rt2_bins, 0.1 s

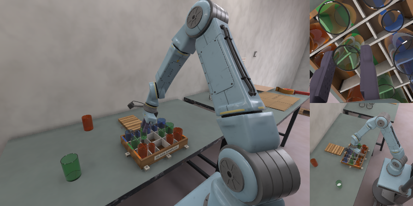R 521 11 123, 12 33 -94, 94 -34 0, 33. Base. Camera -4 315 476, 76 -54 -35, -58 -82 1

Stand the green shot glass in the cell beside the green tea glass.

0 128 128 122 128 128 128 253 128 128 128
